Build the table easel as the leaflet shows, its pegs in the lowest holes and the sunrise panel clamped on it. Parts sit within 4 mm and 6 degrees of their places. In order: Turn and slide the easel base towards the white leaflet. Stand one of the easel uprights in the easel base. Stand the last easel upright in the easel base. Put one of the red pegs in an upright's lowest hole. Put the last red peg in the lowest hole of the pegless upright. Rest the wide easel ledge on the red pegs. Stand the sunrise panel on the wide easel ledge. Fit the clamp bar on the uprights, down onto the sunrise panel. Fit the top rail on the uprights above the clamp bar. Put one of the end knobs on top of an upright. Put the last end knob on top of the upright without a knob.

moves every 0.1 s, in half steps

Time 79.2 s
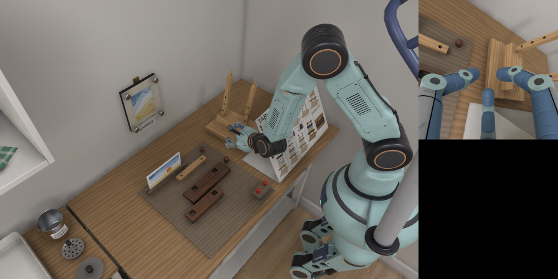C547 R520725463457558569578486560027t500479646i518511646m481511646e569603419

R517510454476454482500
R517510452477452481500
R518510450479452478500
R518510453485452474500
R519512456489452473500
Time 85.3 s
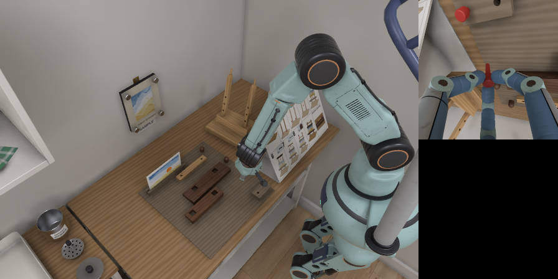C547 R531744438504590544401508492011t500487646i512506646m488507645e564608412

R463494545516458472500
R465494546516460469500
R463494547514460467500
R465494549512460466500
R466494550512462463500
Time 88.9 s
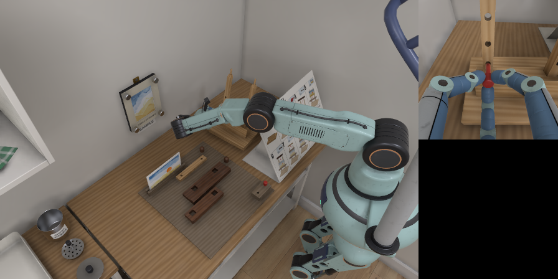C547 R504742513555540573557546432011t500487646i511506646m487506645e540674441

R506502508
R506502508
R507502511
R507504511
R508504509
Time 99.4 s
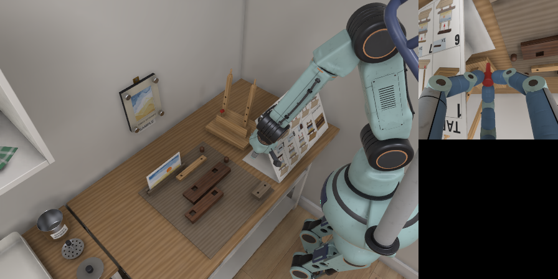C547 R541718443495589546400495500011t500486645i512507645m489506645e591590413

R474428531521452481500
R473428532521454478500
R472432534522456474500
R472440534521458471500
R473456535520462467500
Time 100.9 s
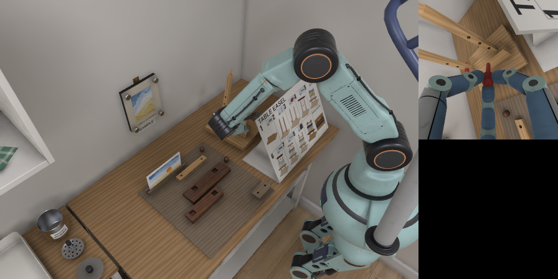C547 R524716473526565572480576438011t500486645i512507645m489506645e564608420

R483556543497480448500
R486556543494482448500
R490556544492484450500
R497554541492484450500
R505554541490486450500
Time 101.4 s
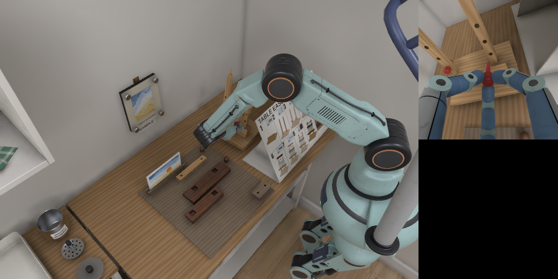C547 R522732486544551574532568434011t500486645i512507645m489506645e548630427

R512552539488488451500
R519546534487490456500
R518536525490492465500
R513524516494496476500i492495496m507496497
R506510508497498487500
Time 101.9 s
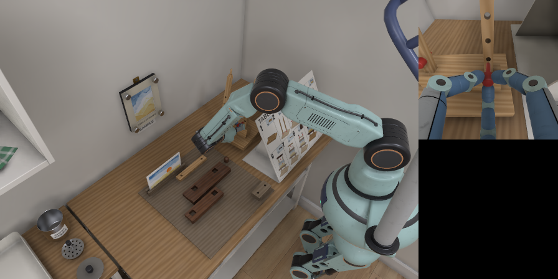C547 R526741493555541573556547431011t500486645i512507645m489506645e543646433

R502506504
R502504501
R502500501500500500500
hold
R500500500
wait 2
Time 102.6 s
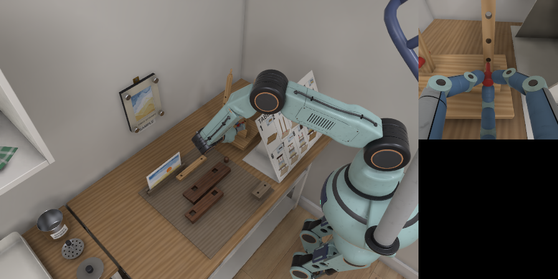C547 R527742493555540573557546432011t500486645i512507645m489506645e542647434

hold
R502500501
R503502503501500498500
R505504507
R506504508501502498500
R506504508501502498500
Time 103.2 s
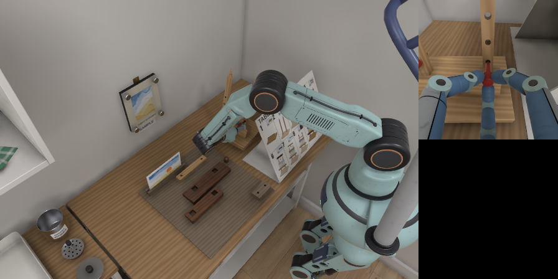C547 R528742494556539573557546432011t500486645i512507645m489506645e542648434

R506504508501500498500
R506502508
R508502509
R508502509
R507502511
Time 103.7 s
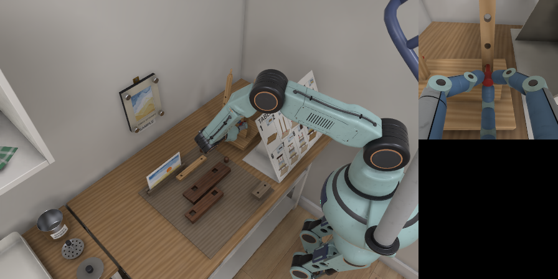C547 R530743497556539573557546432011t500486645i512507645m489506645e543648436

R505502509
R506504508
R506504508
R506502508
R506502508
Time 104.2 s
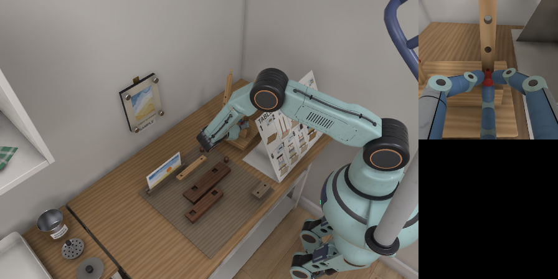C547 R531744499556539573557546432011t500486645i512507645m489506645e543649438

R508502509
R508502509
R506502508
hold
hold
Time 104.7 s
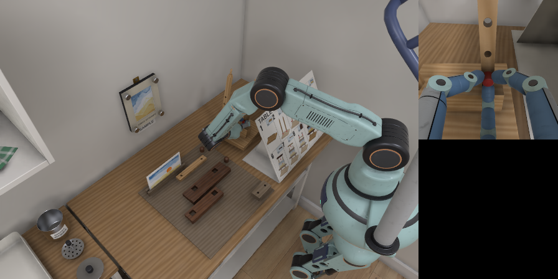C547 R533744501556539573557546432011t500486645i512507645m489506645e544648439

hold
Rt500503499i496497498m504498498
Rt500501500i499500500m501500500
Rt500498500i502501500m498501500
Rt500498500i502501500m498501500
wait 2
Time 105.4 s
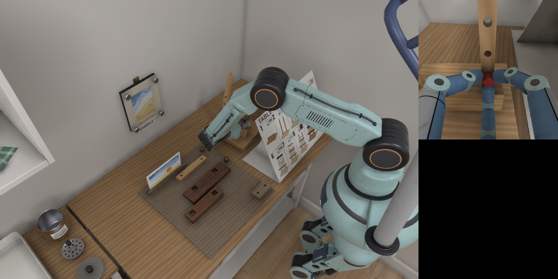C547 R533744501556539573557546432016t500483646i514508645m487507646e544648439

Rt500499500i501501500m497502500
Rt500498501i502501501m497502501
Rm497502501
Ri502501501
Rt500499500
R497500497
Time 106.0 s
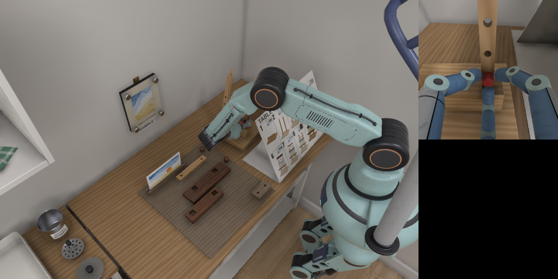C547 R533744501556539573557546432021t500481647i517509646m484509646e544648439

R490496490
R482494478500500503500
R474490468499500507500m499500500
R466488466494502516500t500488500i510506500m489506500
R463486469491506529500t500476500i520512500m479512500
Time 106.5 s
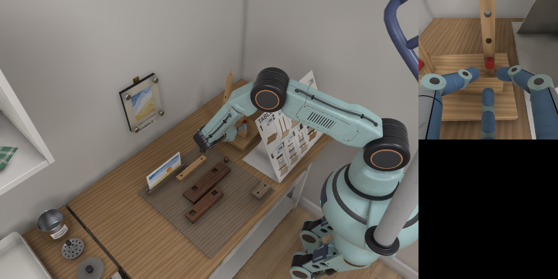C547 R527743495554543572554548431027t500478647i519511647m481511647e543646435

R465488479489508545500t500467500i529517500m471517500
R469492487485510555500t500470500i528516500m473516500
R468492492483514561500
R468492494482518563500i509505499
R468492494482520563500
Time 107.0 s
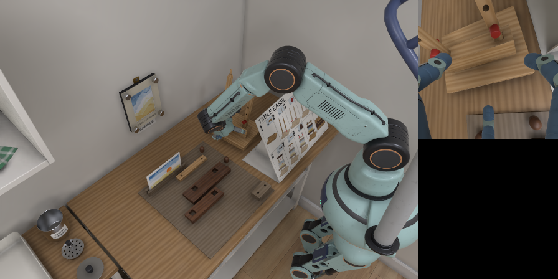C547 R516741490528577558512557418104t500439647i552530647m448530647e551629435

R468494492483524558500
R468494492483526558500
R468494492481528557500
R468496489481532554500
R466498485481534552500
